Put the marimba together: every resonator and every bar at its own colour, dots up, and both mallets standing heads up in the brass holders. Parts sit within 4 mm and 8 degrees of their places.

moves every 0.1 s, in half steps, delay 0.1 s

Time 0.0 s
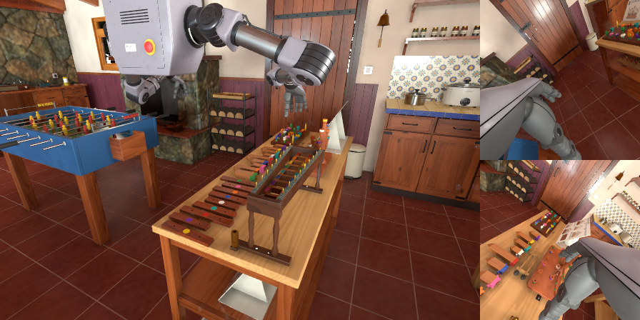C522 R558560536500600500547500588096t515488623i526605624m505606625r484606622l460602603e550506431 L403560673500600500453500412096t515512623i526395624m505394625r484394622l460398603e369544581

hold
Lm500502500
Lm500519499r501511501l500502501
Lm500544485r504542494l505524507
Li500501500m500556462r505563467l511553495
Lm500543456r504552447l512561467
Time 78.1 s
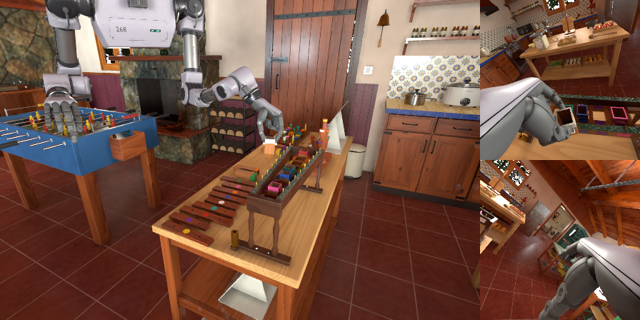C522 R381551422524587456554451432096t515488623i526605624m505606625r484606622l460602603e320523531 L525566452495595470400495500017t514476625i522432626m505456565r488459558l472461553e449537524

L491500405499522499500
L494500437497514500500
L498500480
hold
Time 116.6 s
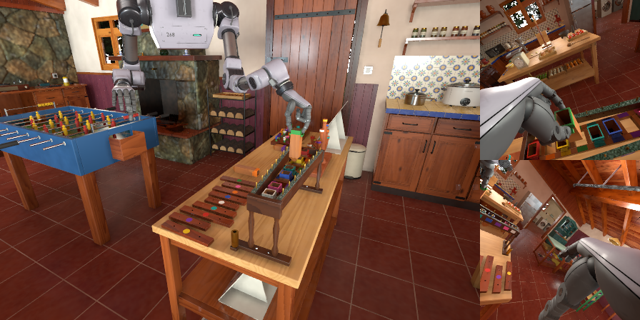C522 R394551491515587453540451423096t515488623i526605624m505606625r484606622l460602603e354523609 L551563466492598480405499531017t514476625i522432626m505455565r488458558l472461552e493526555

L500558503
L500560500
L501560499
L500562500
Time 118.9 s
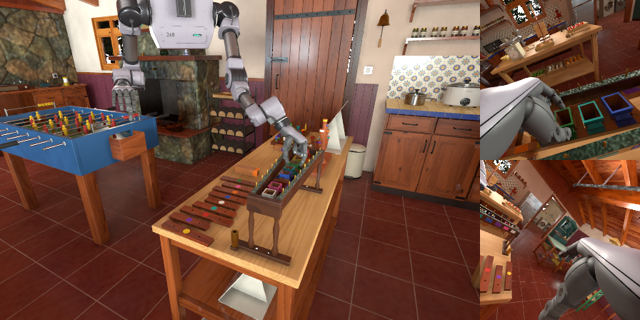C522 R394551491515587453540451423096t515488623i526605624m505606625r484606622l460602603e354523609 L551593466492597477404499529025t514481625i523427626m505456566r488458558l472461553e496526555

Lm500501507r500502506
L500492500i500500499m500500505r500501505l500501504
L500480500
L497462506500502500500r500500502l500501502
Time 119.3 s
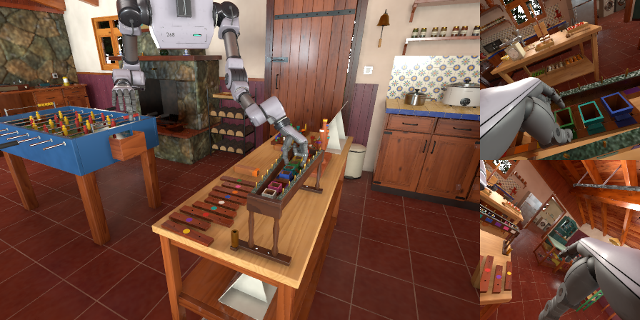C522 R394551491515587453540451423096t515488623i526605624m505606625r484606622l460602603e354523609 L551591466492597477404499529025t515481624i523426625m505456573r489460565l473462558e496526556

L492442518501508501500m500500501
L486444538501520501500r500500501
L479468560501530501500
L473492577501536501500
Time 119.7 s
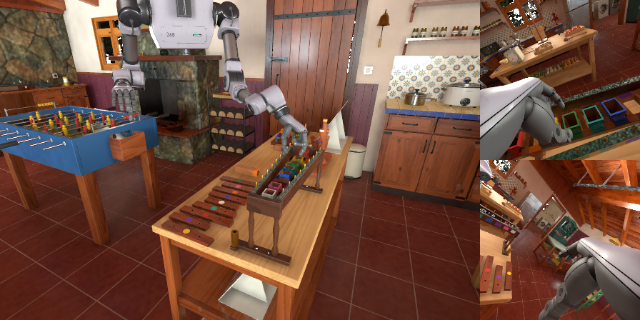C522 R394551490515587453540451423096t515488623i526605624m505606625r484606622l460602603e354523609 L548581471490597478408499539025t515481624i523426625m505456574r489460566l473463559e492533566

L471500578501538501500
L473500577500540500500
L474502578501540501500
L471502578501540501500
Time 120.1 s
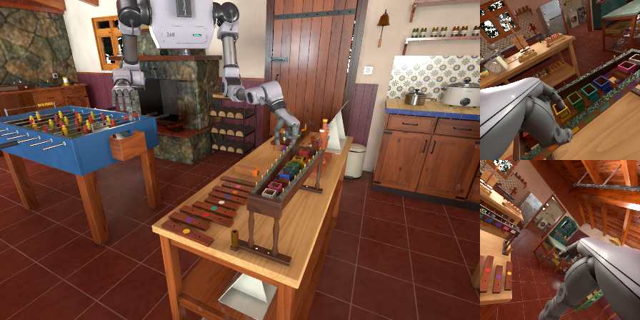C522 R394551491515587453540451423096t515488623i526605624m505606625r484606622l460602603e354523609 L542581488484597482422499562025t515481624i523426625m505456574r489460566l473463559e490539584

L471502578501540501500
L473506574500540503500
L474510570500538503500
L477516567501538501500
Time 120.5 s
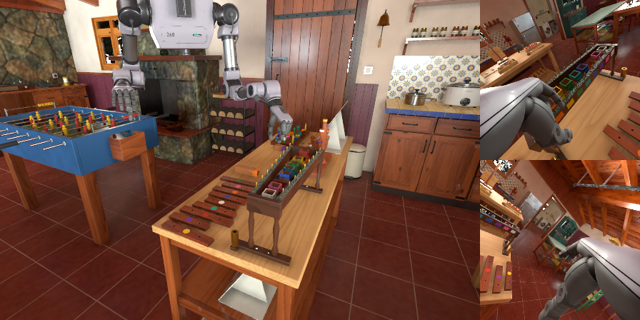C522 R394551491515587453540451423096t515488623i526605624m505606625r484606622l460602603e354523609 L535582506479597489446498584025t515481624i523426625m505456574r489460566l473463559e492541602

L476524565501540501500
L477532561500538503500
L478538558500538503500
L481546556501540501500
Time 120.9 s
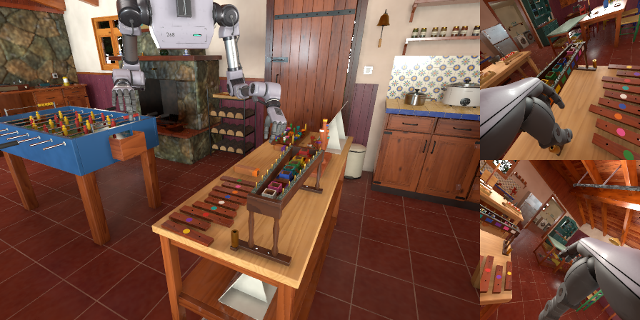C522 R394551491515587453540451423096t515488623i526605624m505606625r484606622l460602603e354523609 L530588520477597496472497596025t515481624i523426625m505456574r489460566l473463559e498540617

L484552550501540501500
L484558547501538501500
L484564545500538503500
L484568542500538503500
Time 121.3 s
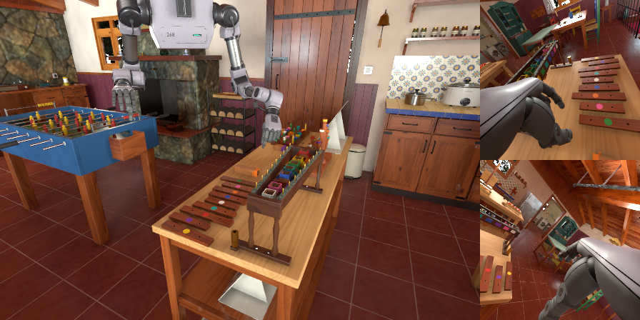C522 R394551491515587453540451423096t515488623i526605624m505606625r484606622l460602603e354523609 L527598529476597503497497600025t515481624i523426625m505456574r489460566l473463559e503538623

L485568540501538501500
L484568539501536501500
L484570536501534501500
L487568531501528501500
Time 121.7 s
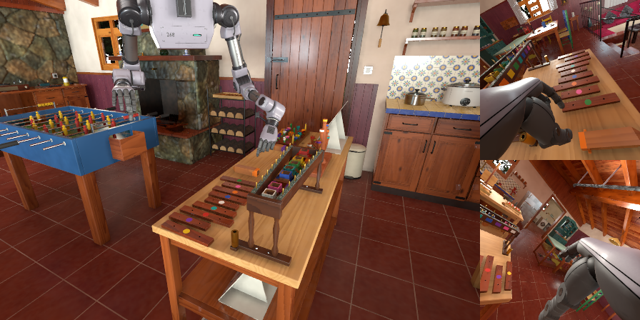C522 R394551491515587453540451423096t515488623i526605624m505606625r484606622l460602603e354523609 L523613538476597510524496597025t515481624i523426625m505456574r489460566l473463559e505538621

L492560515500516500500
L497546506500508500500
L500528503
L501512501
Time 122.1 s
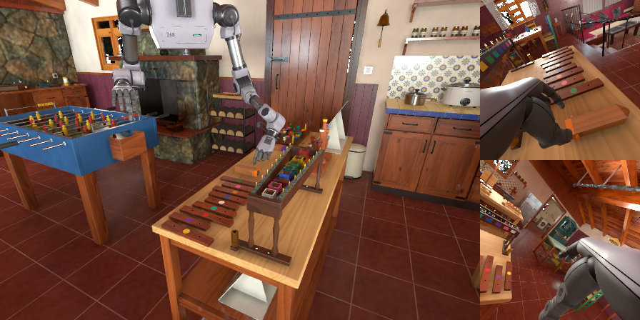C522 R394551491515587452540451423096t515488623i526605624m505606625r484606622l460602603e355523609 L522625541477596512535496594025t515481624i523426625m505456574r489460566l473463559e505539615

hold
hold
L500500500
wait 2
L500510500500498500500
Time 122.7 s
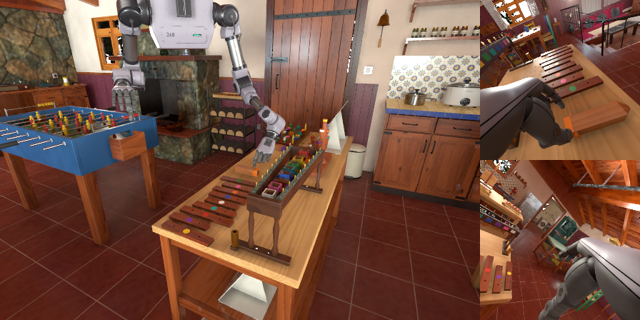C522 R394551491515587453540451423096t515488623i526605624m505606625r484606622l460602603e354523609 L522626541477597513535496594025t515481624i523426625m505456574r489460566l473463559e505539615

L501522501
L501532501500498500500
L504538502
L501538501500498500500
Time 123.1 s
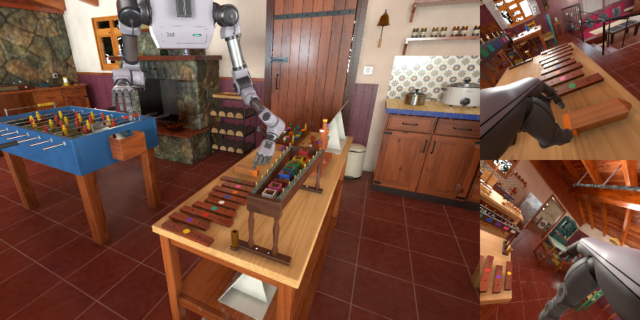C522 R394551491515587453540451423096t515488623i526605624m505606625r484606622l460602603e355523609 L522632542477596512534496594025t515481624i523426625m505456574r489460566l473463559e505539611

L500534500
L500526500
L501518499
hold
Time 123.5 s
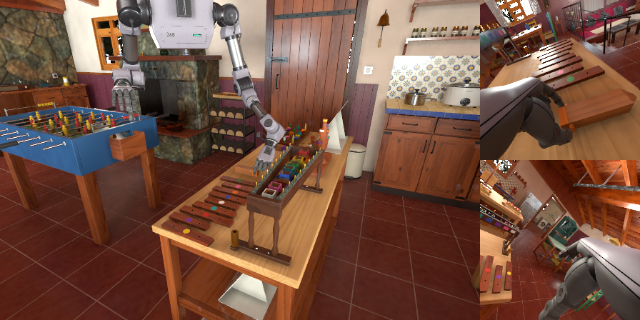C522 R394551491515587453540451423096t515488623i526605624m505606625r484606622l460602603e355523609 L522638542477596512533496594025t515481624i523426625m505456574r489460566l473463559e506539606

L500502500
hold
Lt500498500i500501500
Lt500495500i500504500
Lt500495500
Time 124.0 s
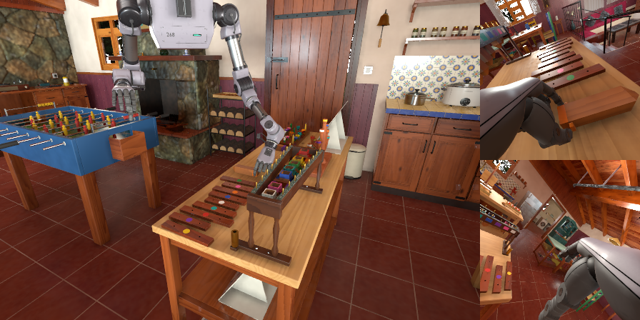C522 R394551491515587453540451423096t515488623i526605624m505606625r484606622l460602603e354523609 L522638542477597512533496594023t515479624i523427625m505456574r489460566l473463559e506539606

Lt500495500i500504500
Lt500496500i500504500
Lt500500499i500499500
Lt500496499i500503499m500500499r500500499l500500499
Lt501495499i500504499m500500497r500500497l500500498
Ll500500497
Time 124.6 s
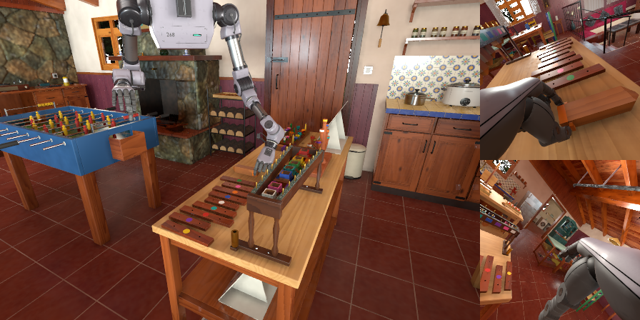C522 R394551491515587453540451423096t515488623i526605624m505606625r484606622l460602603e354523609 L522638542477597512533496594018t515476624i523430625m505456574r489460566l473463559e506539606

L500492500m500500497r500500497
L500478500t500496499i499505499m500500497r500500497l500500498
L501458501m500500497l500499498
L500440500m500500497r500499498
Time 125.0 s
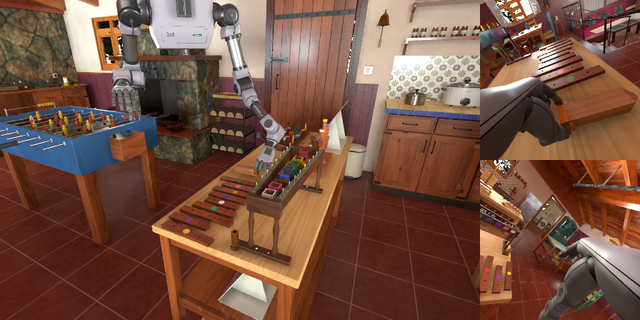C522 R394551491515587453540451423096t515488623i526605624m505606625r484606622l460602603e354523609 L522635542477597512533496594017t515475624i523430625m505456570r489460562l473463556e505539610

L500426500
L499418499500500500500
L500422500
L500430500
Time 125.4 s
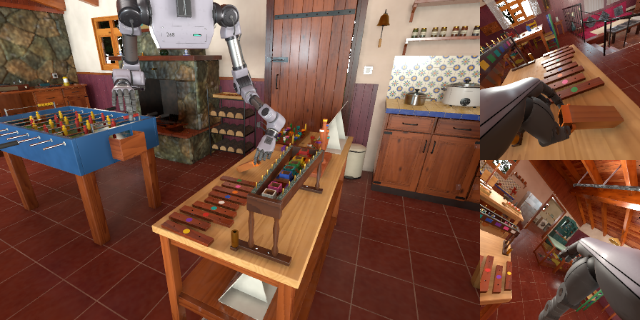C522 R394551491515587453540451423096t515488623i526605624m505606625r484606622l460602603e354523609 L522619542478597512533496594017t514475624i523430625m505456567r489459560l473462555e505537621

L500444500
L500454500
L500470500
L500482500
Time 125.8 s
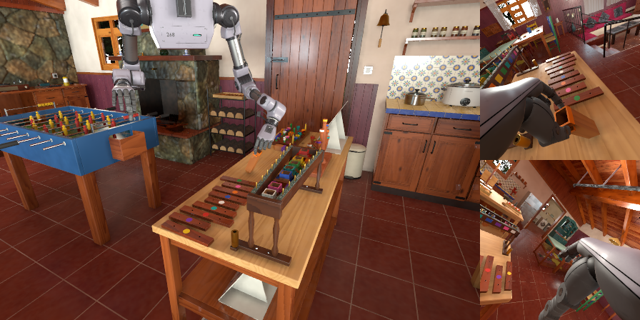C522 R394551491515587453540451423096t515488623i526605624m505606625r484606622l460602603e354523609 L522607542478597512533496594017t514475624i523430625m505456567r488459560l473462555e507536626

L500492500
hold
hold
L500488497500498500500t502495499i500505499m500500499r500499499l500499499
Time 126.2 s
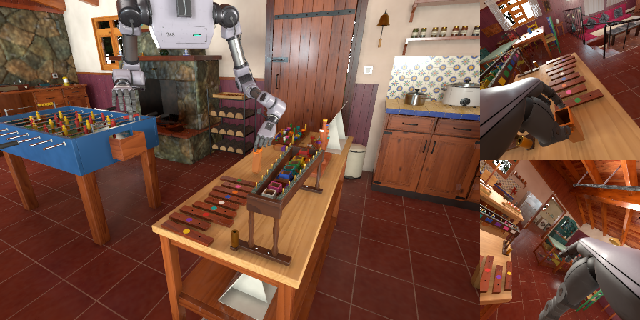C522 R394551491515587453540451423096t515488623i526605624m505606625r484606622l460602603e354523609 L522606542477597512533496594017t514475624i522431625m505456567r488459560l473462555e507536626

L502470496500496500500t502494499i499506499r500499498
L509450489500486500500m500499498l500499498
L516434479500476500500
L521428475500468500500r500500499
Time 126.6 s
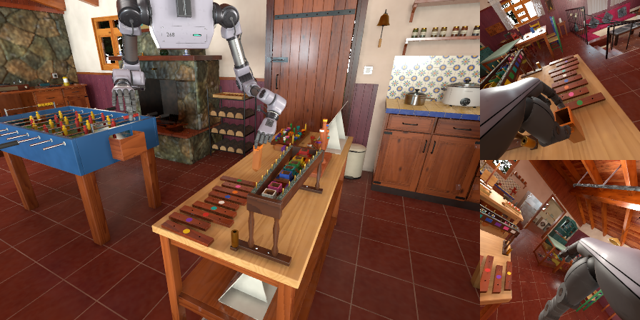C522 R394551491515587453540451423096t515488623i526605624m505606625r484606622l460602603e354523609 L524598540477597510526496597017t515475624i522431625m505456566r488458558l472461553e510534629

L523428471500464500500
L524430470499462499500
L523430468499462499500
L524428470500462500500
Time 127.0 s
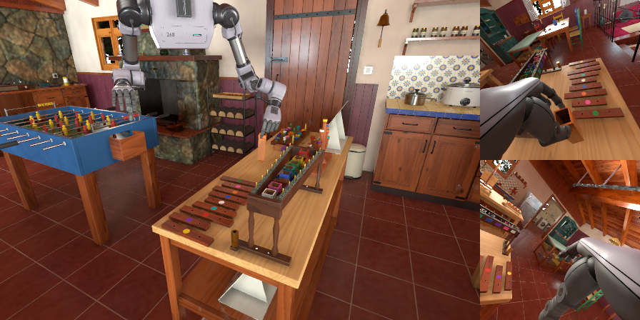C522 R394551491515587453540451423096t515488623i526605624m505606625r484606622l460602603e354523609 L528583533475597504499496600017t515475624i522431625m505455565r488458558l472461553e512533631

L525428469500462500500
L524430467500460500500
L523432468500462500500
L524432467499462499500
